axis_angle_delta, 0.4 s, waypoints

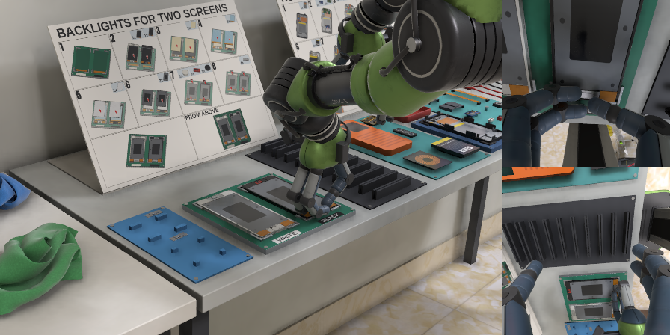R 436 -98 939, 0 0 -100, -100 -1 0, 115, tips 0 -66 146, 12 65 147, -12 65 147. L 356 68 812, 1 -4 -100, 0 -100 4, 3, tips 0 10 127, 12 -14 129, -12 -6 130. Base. Camera -379 924 1366, 67 -63 -39, -68 -73 3

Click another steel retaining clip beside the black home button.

right position: 0.2 0.1 -0.1; rotation: 0.24 0.12 -0.96 0.5; gripper: 11.4; thumb: 0.0 0.0 0.0; index: 0.0 0.0 0.0; middle: 0.0 0.1 0.1
left position: -0.2 0.2 -0.1; rotation: 0.06 0.99 -0.09 0.8; gripper: 0.0; thumb: 0.0 -0.2 0.1; index: 0.0 0.4 0.0; middle: 0.0 -0.1 0.0
base: 0.0 0.0 0.0
